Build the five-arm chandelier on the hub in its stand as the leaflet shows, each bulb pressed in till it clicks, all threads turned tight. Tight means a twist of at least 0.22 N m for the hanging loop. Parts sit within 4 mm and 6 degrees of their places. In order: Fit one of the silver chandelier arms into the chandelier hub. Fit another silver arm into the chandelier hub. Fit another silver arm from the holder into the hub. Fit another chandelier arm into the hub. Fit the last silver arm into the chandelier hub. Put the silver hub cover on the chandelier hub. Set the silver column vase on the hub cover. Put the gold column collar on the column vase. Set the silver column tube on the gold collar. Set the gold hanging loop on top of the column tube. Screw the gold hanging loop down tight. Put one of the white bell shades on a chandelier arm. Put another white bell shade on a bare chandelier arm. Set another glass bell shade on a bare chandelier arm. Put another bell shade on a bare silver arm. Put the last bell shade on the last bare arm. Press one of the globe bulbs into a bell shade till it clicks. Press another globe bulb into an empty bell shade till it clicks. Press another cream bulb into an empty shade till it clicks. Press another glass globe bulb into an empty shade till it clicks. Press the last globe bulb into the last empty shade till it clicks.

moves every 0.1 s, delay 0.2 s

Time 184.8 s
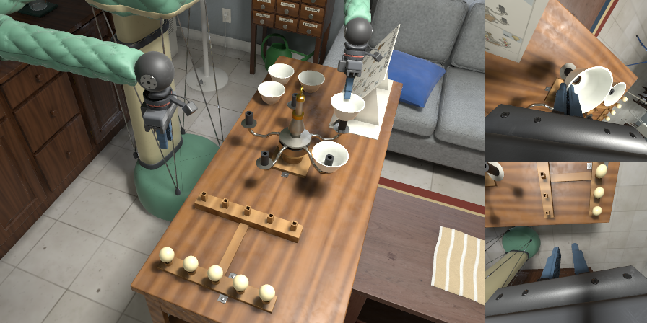C546 R450690450500600500479500402022e329617484 L590722541493591460490460409002e598642687

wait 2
L500499501500500501500
L501501500500500502500
L501502500500501502500
L501503501
L500504501500500501500
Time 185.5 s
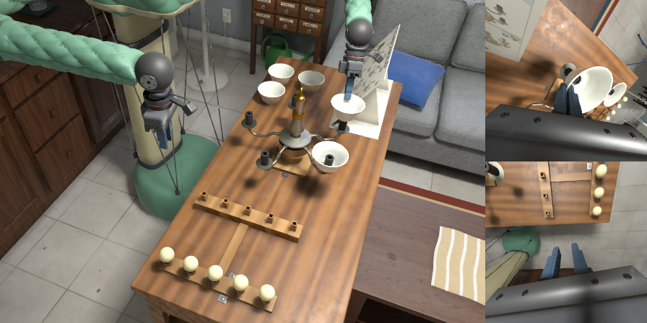C546 R450690450500600500479500402022e329617484 L590723540491591461491460409002e597643686

L499504501500500501500
L499503502
L500501502
hold
hold
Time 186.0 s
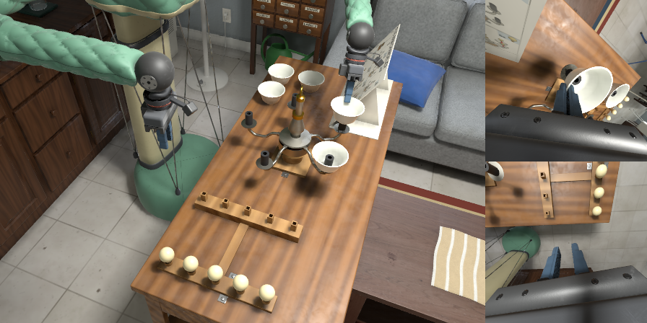C546 R450690450500600500479500402022e329617484 L590725540490592461491460409002e597645686

L499499502
L499504501
L499509501
L499514501
L499515502
L499513501
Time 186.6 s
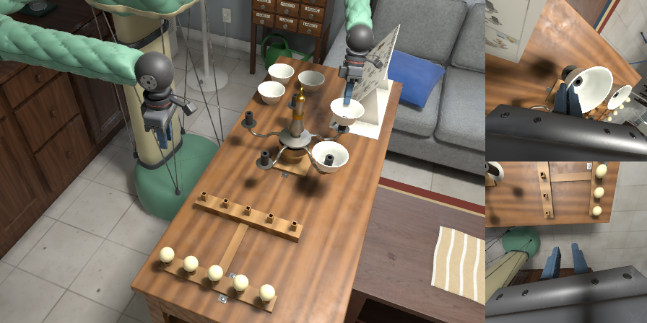C546 R450690450500600500479500402022e329617484 L590728540490592461491460409002e596647685

L499507501
L499503502
L499501502500500500518
hold
hold
